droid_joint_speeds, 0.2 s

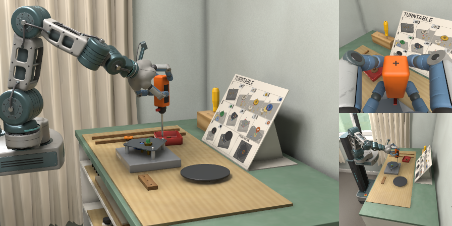R joints 100 -71 5 121 -54 6 102, 507 -123 277, 76 50 -43, 14 -76 -63, 58, tips 0 -38 157, 39 0 157, 0 39 157, -39 0 157. Torso joints 582. Base. Camera -41 -1891 578, 30 93 -21, 95 -32 -2

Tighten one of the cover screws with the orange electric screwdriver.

[-0.01, 0.01, 0.08, 0.02, -0.03, -0.07, -0.13, 0.73, 0.000, 0.000, 0.000, 0.000, 0.000, 0.000, 0.000, 0.000, -0.005, 0.000, 0.000, 0.000, 0.000, 0.000, 0.000, 0.00]
